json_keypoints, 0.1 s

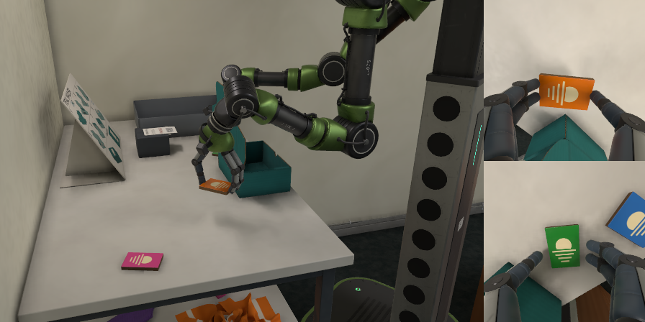R 585 145 836, 1 1 -100, 33 -94 0, 65, tips 0 -42 145, 12 41 146, -12 40 147. L 286 508 907, -3 0 -100, 98 19 -3, 75, tips 0 48 145, 12 -44 147, -12 -44 147. Base. Camera -401 1251 1375, 59 -72 -38, -77 -63 0
{"right": {"points": [583.9, 143.5, 956.0, 571.1, 184.8, 836.3, 599.4, 104.3, 835.8], "thumb": [0.0, -41.9, 145.3], "index": [11.5, 40.9, 146.5], "middle": [-11.5, 40.1, 147.0]}, "left": {"points": [289.6, 508.4, 1027.2, 332.6, 517.0, 905.8, 239.3, 499.1, 908.7], "thumb": [0.0, 47.8, 145.0], "index": [11.5, -44.3, 146.6], "middle": [-11.5, -44.3, 146.7]}, "base": [0.0, 0.0, 0.000]}

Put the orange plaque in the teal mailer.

{"right": {"points": [583.5, 144.5, 946.0, 570.7, 186.0, 826.2, 598.8, 105.1, 825.8], "thumb": [0.0, -42.1, 145.6], "index": [11.5, 41.4, 147.1], "middle": [-11.5, 40.6, 147.0]}, "left": {"points": [289.6, 508.2, 1027.3, 325.4, 515.5, 906.2, 246.7, 500.4, 908.6], "thumb": [0.0, 35.4, 144.9], "index": [11.5, -34.4, 146.3], "middle": [-11.5, -33.7, 146.3]}, "base": [-0.2, 0.1, 0.000]}
